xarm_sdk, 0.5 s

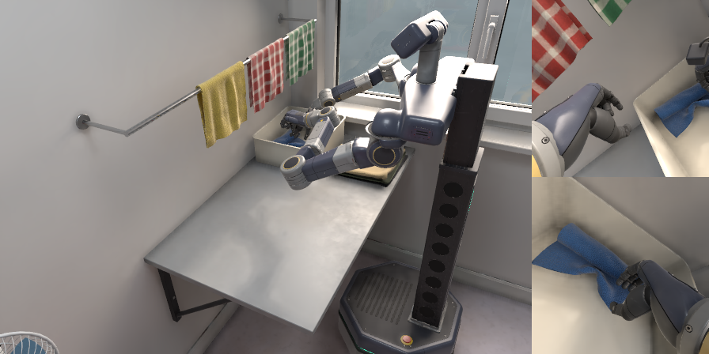R 620 -283 813, 3 11 -99, 100 -5 2, 35, tips 15 22 124, 21 72 125, 4 72 125, -13 73 122, -27 75 109. L 562 -50 974, 54 -5 -84, -83 16 -54, 19, tips 15 -23 124, 15 -71 125, 6 -43 74, -10 -40 66, -21 -39 59. Base. Camera -204 1336 1808, 45 -70 -56, -86 -50 -7
right.set_servo_cartesian([620.3, -282.6, 813.3, 178.7, -6.2, 87.1])
right.set_gripper_position(314)
right.move_thumb(14.5, 21.8, 124.2)
right.move_index(20.9, 72.0, 125.5)
right.move_middle(3.8, 72.4, 125.4)
right.move_ring(-12.6, 72.8, 121.6)
right.move_little(-27.4, 74.5, 109.3)
left.set_servo_cartesian([562.3, -50.1, 973.5, -147.1, 2.6, -99.0])
left.set_gripper_position(172)
left.move_thumb(15.4, -22.7, 124.1)
left.move_index(15.2, -71.0, 125.3)
left.move_middle(6.2, -43.3, 74.1)
left.move_ring(-9.8, -40.2, 65.8)
left.move_little(-21.4, -39.3, 59.3)
base.move(0.0, 0.0, 0.0)

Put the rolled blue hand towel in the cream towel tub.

right.set_servo_cartesian([622.7, -287.5, 806.4, 177.3, -6.4, 87.3])
right.move_thumb(14.7, 21.5, 124.2)
right.move_index(20.9, 72.1, 125.4)
right.move_middle(3.9, 72.5, 125.3)
right.move_ring(-12.6, 72.9, 121.6)
right.move_little(-27.5, 74.1, 109.3)
left.set_servo_cartesian([568.9, -69.7, 961.1, -152.3, 2.0, -99.2])
left.set_gripper_position(182)
left.move_thumb(15.4, -21.7, 124.1)
left.move_index(15.2, -72.0, 125.3)
left.move_middle(6.2, -43.3, 75.0)
left.move_ring(-9.8, -40.2, 66.7)
left.move_little(-21.4, -39.3, 60.3)
base.move(-0.1, 0.1, 0.0)
